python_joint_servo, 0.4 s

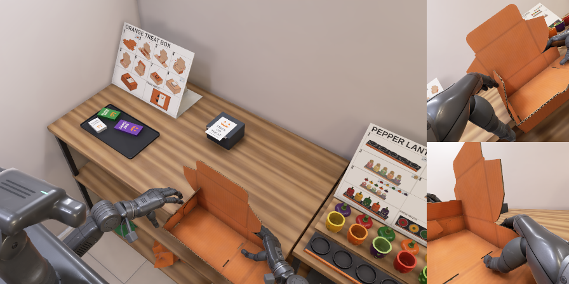R joints 24 19 -18 55 114 -59 -57, 509 -111 825, -5 85 -53, 82 34 46, 52, tips 21 15 124, 21 81 125, 4 82 125, -13 83 121, -27 84 109. L joints -13 9 -8 127 15 -48 -2, 406 138 898, 43 -20 -88, -86 22 -47, 96, tips 16 13 123, 21 -98 126, 4 -107 125, -12 -107 122, -28 -102 104. Torso joints 360. Base. Camera -27 -389 1958, 53 42 -74, 61 -79 -1
right.servo_j([0.426, 0.331, -0.312, 0.953, 1.991, -1.027, -0.986])
right.gripper.move(0.052)
right.move_thumb(0.021, 0.015, 0.124)
right.move_index(0.021, 0.081, 0.125)
right.move_middle(0.004, 0.082, 0.125)
right.move_ring(-0.013, 0.083, 0.121)
right.move_little(-0.027, 0.084, 0.109)
left.servo_j([-0.220, 0.162, -0.134, 2.212, 0.261, -0.830, -0.043])
left.gripper.move(0.096)
left.move_thumb(0.016, 0.013, 0.123)
left.move_index(0.021, -0.098, 0.126)
left.move_middle(0.004, -0.107, 0.125)
left.move_ring(-0.012, -0.107, 0.122)
left.move_little(-0.028, -0.102, 0.104)
torso.move(0.360)
base.move(0.000, 0.000, 0.000)

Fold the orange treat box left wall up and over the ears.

right.servo_j([0.427, 0.318, -0.306, 0.920, 1.990, -1.032, -1.037])
right.gripper.move(0.064)
right.move_thumb(-0.008, 0.002, 0.120)
right.move_index(0.021, 0.080, 0.125)
right.move_little(-0.028, 0.084, 0.109)
left.servo_j([-0.216, 0.145, -0.140, 2.207, 0.235, -0.834, -0.044])
left.move_thumb(0.015, 0.012, 0.123)
left.move_middle(0.004, -0.108, 0.125)
left.move_little(-0.029, -0.104, 0.102)
